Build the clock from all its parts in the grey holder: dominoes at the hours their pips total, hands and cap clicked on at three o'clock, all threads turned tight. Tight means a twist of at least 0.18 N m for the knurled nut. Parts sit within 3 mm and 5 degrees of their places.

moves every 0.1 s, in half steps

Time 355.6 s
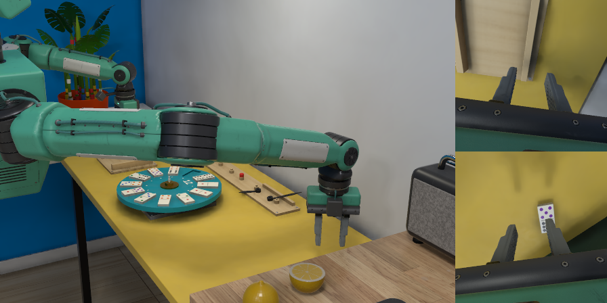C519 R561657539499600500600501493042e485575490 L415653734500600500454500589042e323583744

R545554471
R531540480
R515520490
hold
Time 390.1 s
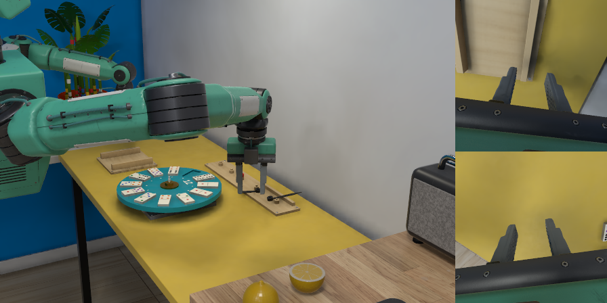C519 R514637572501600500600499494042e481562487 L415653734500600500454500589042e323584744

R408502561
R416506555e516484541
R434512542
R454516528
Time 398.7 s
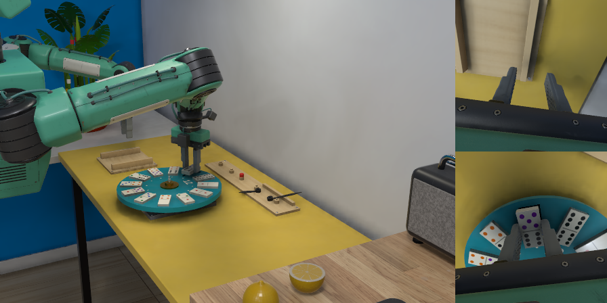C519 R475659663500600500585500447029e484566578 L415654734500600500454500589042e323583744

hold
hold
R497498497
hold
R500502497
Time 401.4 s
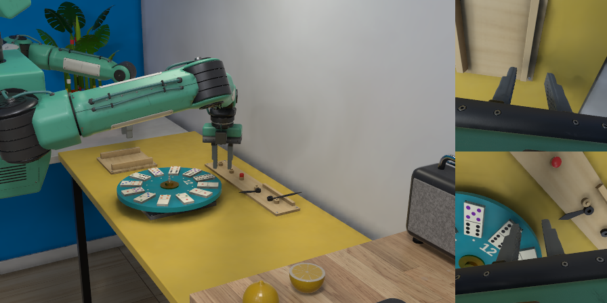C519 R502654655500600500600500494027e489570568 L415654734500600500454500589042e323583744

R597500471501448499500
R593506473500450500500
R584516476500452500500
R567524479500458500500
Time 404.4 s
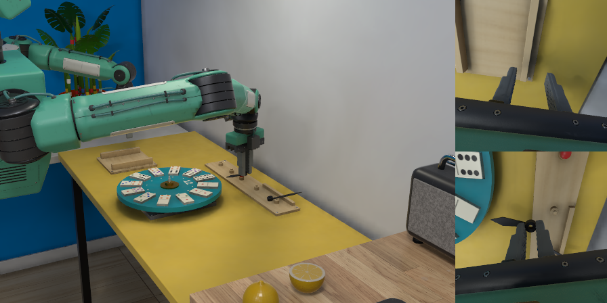C519 R513653646502600500570499572015e492574559 L415654734500600500454500589042e323584744

R416454486499420501500
R412470485499420501500e500476483
R406484485499420501500
R402494484500420500500
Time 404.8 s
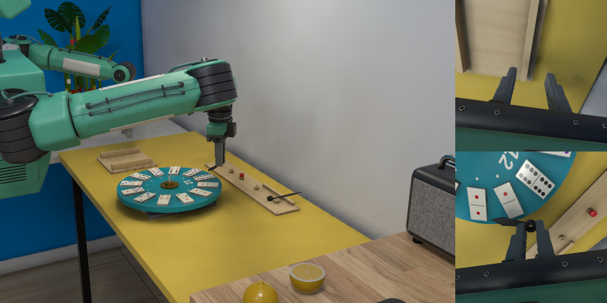C519 R495646644501600500517500598015e492568554 L415653734500600500454500589042e323583744

R399500484500420500500
R399500484499420501500
R401498485499422501500e497498511
R408500486500426500500e497496511
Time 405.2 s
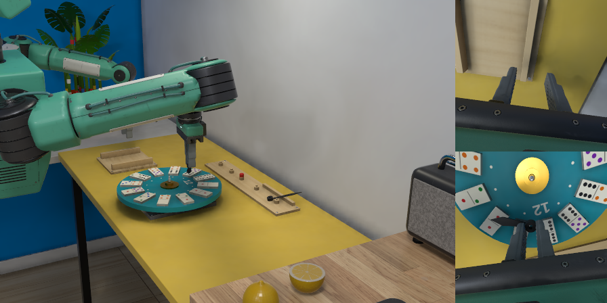C519 R474646641502600500459501591015e492567554 L415653734500600500454500589042e323583744

R419502486500436500500e497500514
R446514490500458500500e500512511
R473522493500478500500e500514511
R490518496
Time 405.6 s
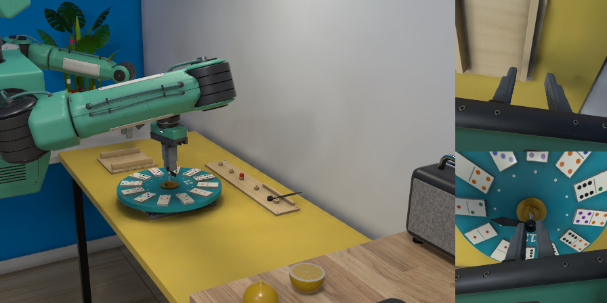C519 R462649640502600501431501573015e492568556 L415654734500600500454500589042e323583744

hold
R499498499500500500500
hold
R500498497
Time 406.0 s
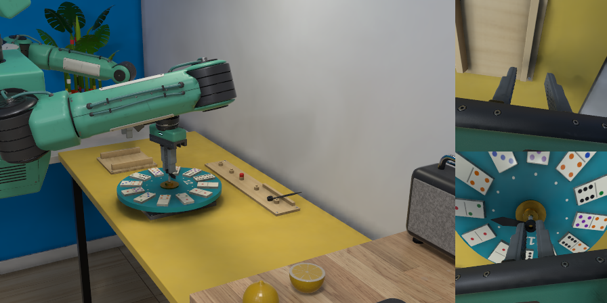C519 R461650640502600500430501572015e492568557 L415654734500600500454500589042e323583744

hold
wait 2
R499500499499498501500
R500502500497492506500
R501506499497492506500
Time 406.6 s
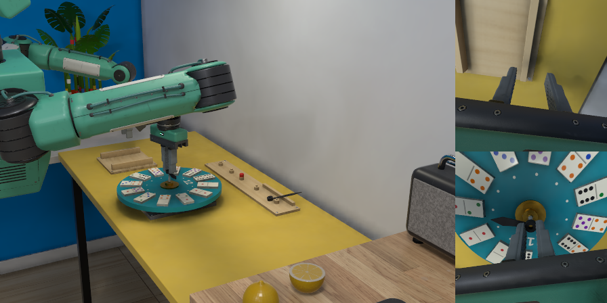C519 R462651640499600499428500569015e492569557 L415654734500600500454500589042e323583744

R500508497499496501500
R500508497
R499508499
R499510499
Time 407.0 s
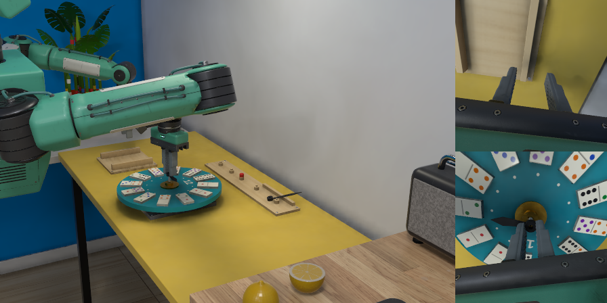C519 R462653640499600499427501569015e492570557 L415654734500600500454500589042e323583744

R500510497
R500506497
hold
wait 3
R500500497
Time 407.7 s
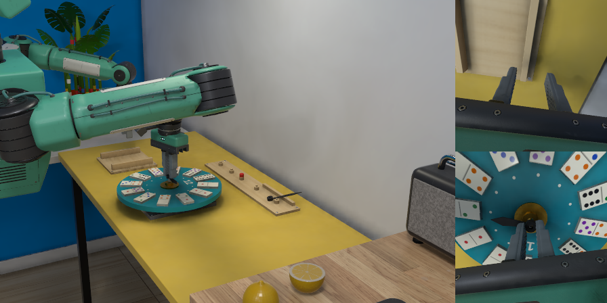C519 R462654640499600499427501569015e492571558 L415654734500600500454500589042e323583744

R500502497
R500506497
R499508499
R499508499
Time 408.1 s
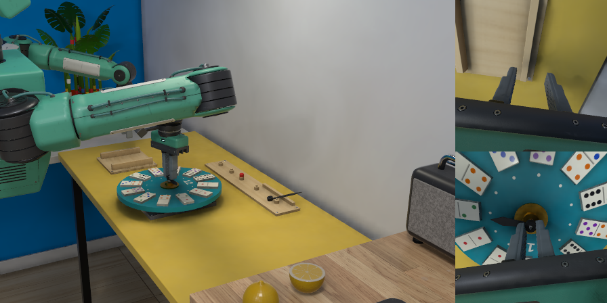C519 R462655640499600499427501569015e492572558 L415653734500600500454500589042e323583744

R500496497
R500490497
hold
hold
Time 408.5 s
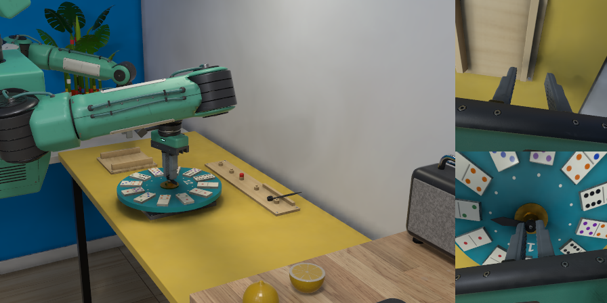C519 R462655640499600499427500569015e492572558 L415654734500600500454500589042e323583744

hold
hold
R499500499
hold
R497500500
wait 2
R497498497
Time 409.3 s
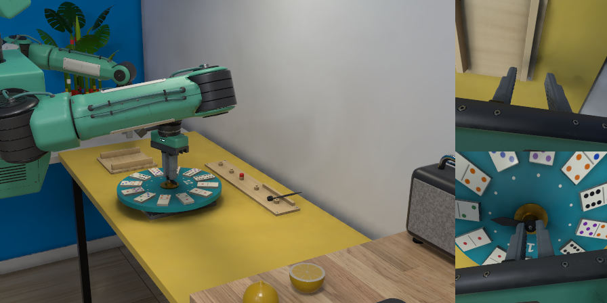C519 R462655640500600498427501569015e492572558 L415653734500600500454500589042e323583744

hold
R499498496
R500498497
hold
R501498499
R500498500
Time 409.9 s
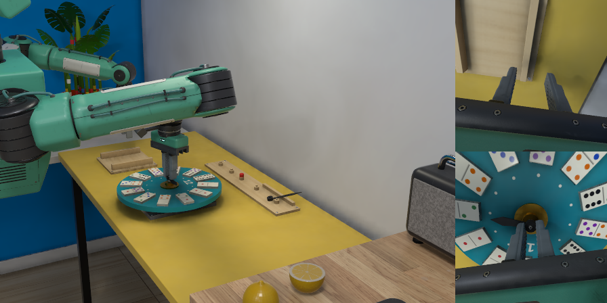C519 R462655640499600499427500569015e492572558 L415654734500600500454500589042e323583744

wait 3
R499500499
hold
R499502499
hold
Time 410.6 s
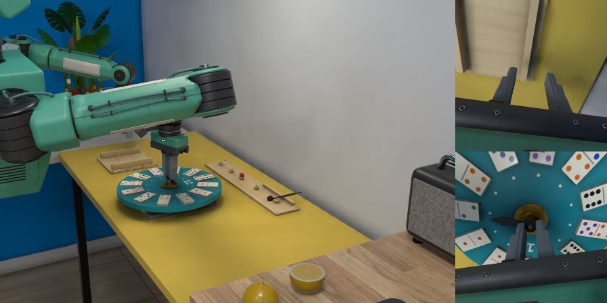C519 R462655640499600498427501569015e492572558 L415653734500600500454500589042e323583744

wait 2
R500500497
hold
R500502497
R499504499
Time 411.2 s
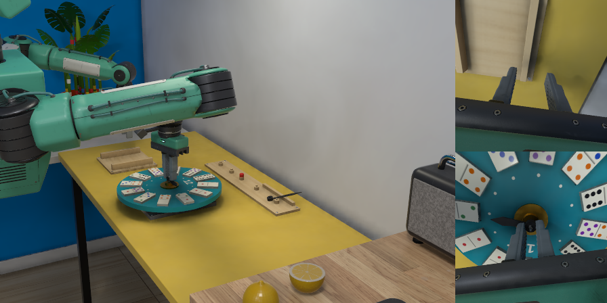C519 R462656640499600499427500569015e492573558 L415654734500600500454500589042e323583744

R499504499
R500502497
hold
hold
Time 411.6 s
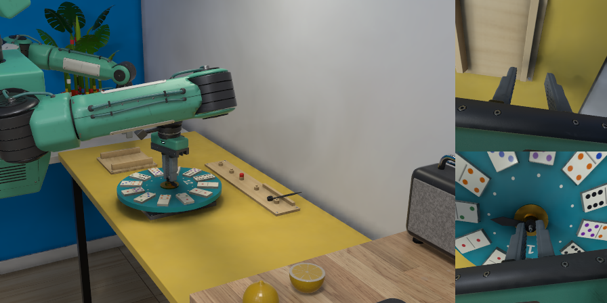C519 R462656640499600499427501569015e492573558 L415654734500600500454500589042e323583744

hold
R499500499500500500510
hold
hold
hold
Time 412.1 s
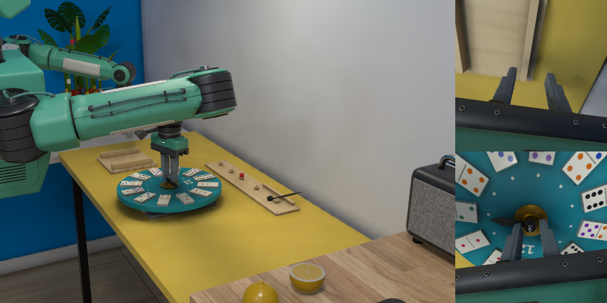C519 R462657640499600499427501569025e492573558 L415654734500600500454500589042e323583744

R500498497
R500490497
R500484497
R496486496
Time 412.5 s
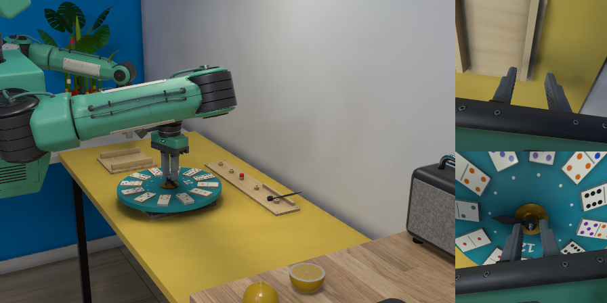C519 R462655640499600499427501569025e492572558 L415654734500600500454500589042e323583744

R494496494503500500500
R497500494
hold
hold
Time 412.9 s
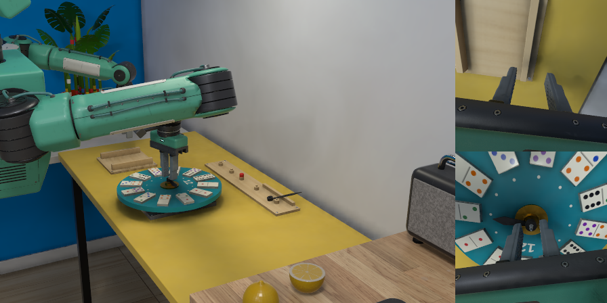C519 R461655639499600500427500569025e492572557 L415653734500600500454500589042e323583744

R499500499
hold
hold
R499498496501500499484
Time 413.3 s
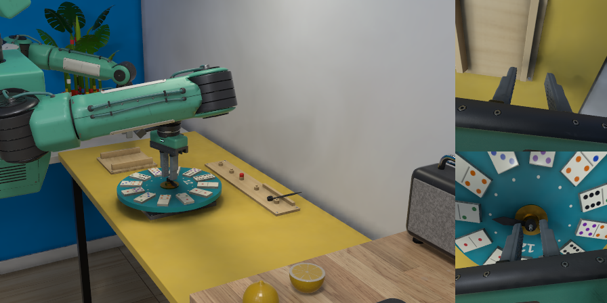C519 R461655639500600500427500569025e492572557 L415654734500600500454500589042e323583744

hold
R500506497
R500514497
R499520499
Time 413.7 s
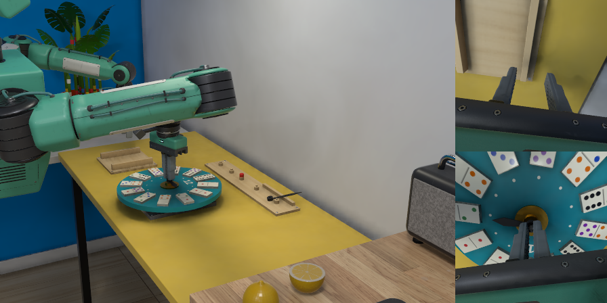C519 R461655639500600500427500569008e493572557 L415653734500600500454500589042e323583744

R499526499
R500528497
hold
hold
R500516497
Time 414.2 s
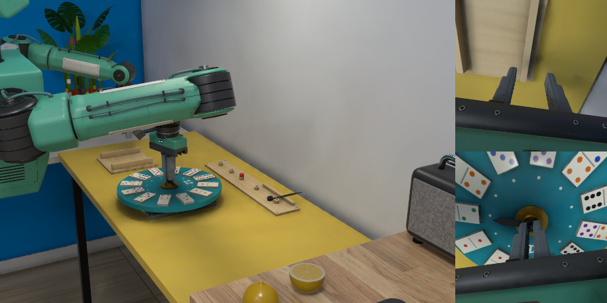C519 R461656639501600500427500569008e493573557 L414653734500600500454500589042e323583744

R500504497
R500500497
R500496497500500500517
hold
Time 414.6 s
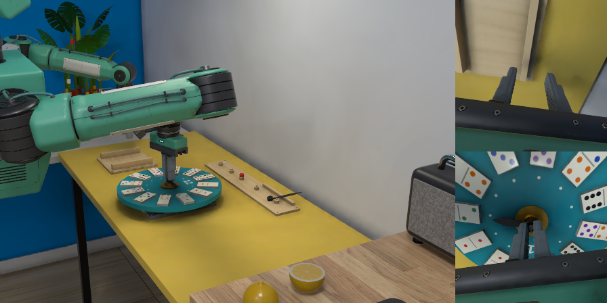C519 R461655639500600500427500569018e493573557 L415654734500600500454500589042e323583744

hold
hold
hold
R499504499
R499508499
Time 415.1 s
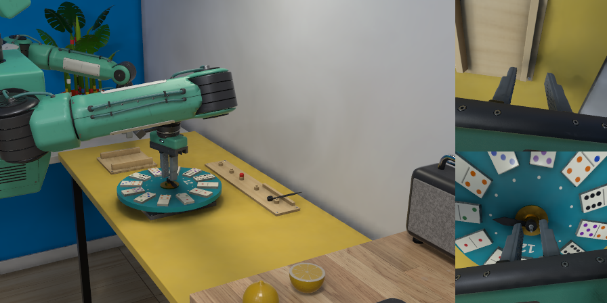C519 R461656639500600500427500569025e493573557 L415653734500600500454500589042e323583744

hold
R500502497
R500500497500500500475
hold
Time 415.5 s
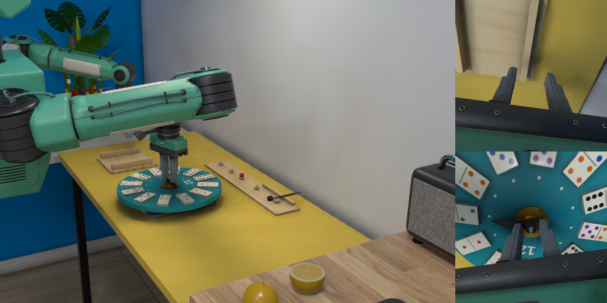C519 R461657639500600500427500569025e493573557 L415653734500600500454500589042e323583744

hold
hold
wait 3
R499496499501496501500
R497494497501494501500
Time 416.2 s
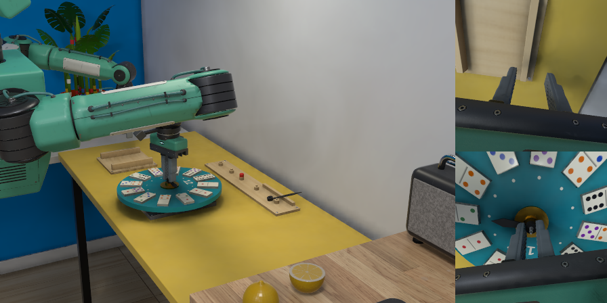C519 R461657639500600500427500568015e493574557 L415654734500600500454500589042e323583744

hold
hold
hold
R499498499
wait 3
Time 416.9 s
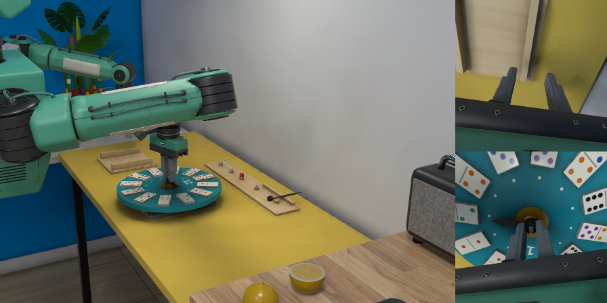C519 R461657639500600500426500567015e493574557 L415653734500600500454500589042e323583744

R500498497500500500510
hold
hold
hold
R497494497
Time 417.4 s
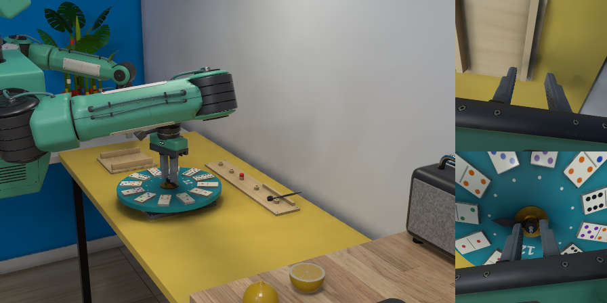C519 R461657639500600500426500567025e493574557 L415654734500600500454500589042e323583744

R499484499
R500474497
R500468497
R511468497500504500500
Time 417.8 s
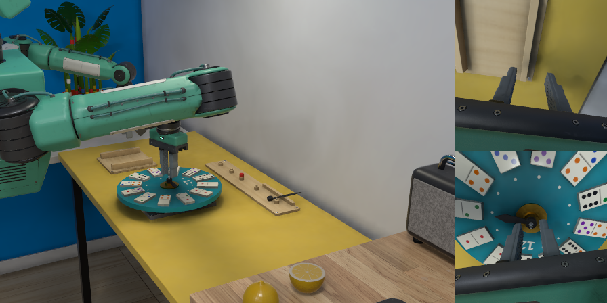C519 R461652639500600500426500567025e493571556 L415654734500600500454500589042e323583744

R540470496500518500500
R569476494500530500500
R589486491500536500500
R599494490500538500500
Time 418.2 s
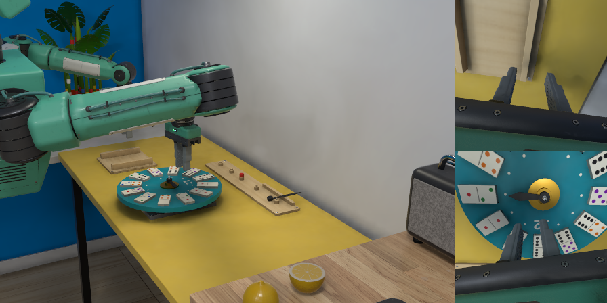C519 R474647638499600500439500579025e493570551 L415654734500600500454500589042e323583744

R603498491501540499500e504502479
R602498492501540499500
R602498492500538500500
R602500489499538499500
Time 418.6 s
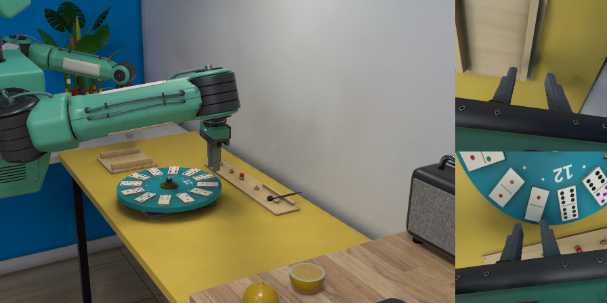C519 R496647637499600500464500593025e494571547 L415653734500600500454500589042e323583744

R603502491500540497500
R599510492501540499500
R596524492500540500500
R589536491500540500500
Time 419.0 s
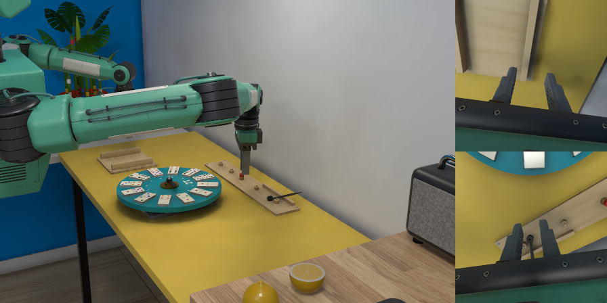C519 R517650635499600500493500600025e495575548 L415653734500600500454500589042e323583744

R579546493500538497500
R564548494500532497500
R547538495501524499500
R528524497501514499500
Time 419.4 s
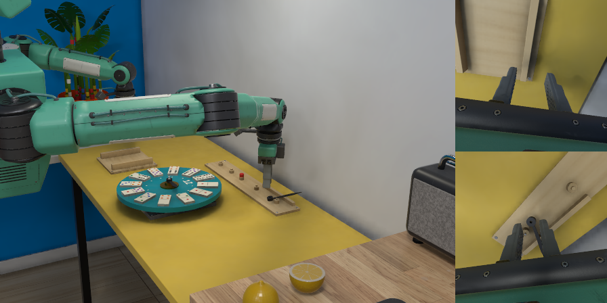C519 R532659634499600500518500598025e494582552 L415654734500600500454500589042e323583744

R513510498
Re497496511
R500498497
R500498497500502500500
